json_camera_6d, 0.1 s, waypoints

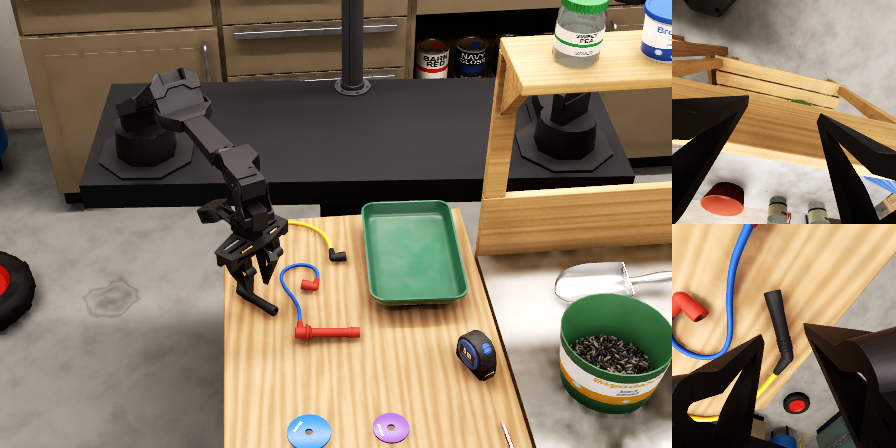R -141 106 1642, 0 83 56, -59 45 -66, 39. L 744 -139 1762, -1 77 63, 100 -2 5, 66. Camera 2052, -1 -77 -64
{"right": {"position": [-0.141, 0.106, 1.642], "rotation": [0.805, 0.330, -0.494, -0.594, 0.454, -0.665], "gripper": 0.039}, "left": {"position": [0.744, -0.139, 1.762], "rotation": [-0.048, -0.633, 0.773, 0.999, -0.020, 0.046], "gripper": 0.066}}

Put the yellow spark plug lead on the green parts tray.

{"right": {"position": [-0.140, 0.123, 1.658], "rotation": [0.786, 0.337, -0.519, -0.618, 0.472, -0.629], "gripper": 0.039}, "left": {"position": [0.744, -0.139, 1.762], "rotation": [-0.048, -0.634, 0.772, 0.999, -0.021, 0.044], "gripper": 0.066}}
